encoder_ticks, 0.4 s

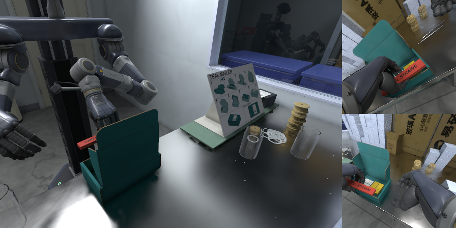R joints 45 43 -21 108 59 -102 17, 480 -236 953, 4 51 -86, 99 9 10, 42, tips 15 18 124, 21 75 125, 4 75 125, -13 76 121, -28 78 109. L joints 0 61 -64 101 17 -107 67, 468 -51 885, 11 0 -99, -99 2 -11, 23, tips 15 -26 125, 22 -65 126, 4 -64 126, -12 -63 122, -27 -60 109. Torso joints 466. Base. Camera 1009 -255 1275, -62 61 -49, 68 73 5
2563,2535,1813,3281,2723,885,2236,42,15,18,124,21,75,125,4,75,125,-13,76,121,-28,78,109,2052,2737,1315,3201,2238,826,2816,23,15,-26,125,22,-65,126,4,-64,126,-12,-63,122,-27,-60,109,466,0,0,2048

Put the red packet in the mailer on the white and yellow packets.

2450,2667,1796,3097,2667,977,2259,42,15,17,124,21,76,125,4,75,125,-12,75,121,-28,79,109,2118,2707,1306,3130,2228,957,2743,8,16,-40,122,21,-57,124,4,-61,125,-12,-61,121,-27,-60,109,466,0,0,2048
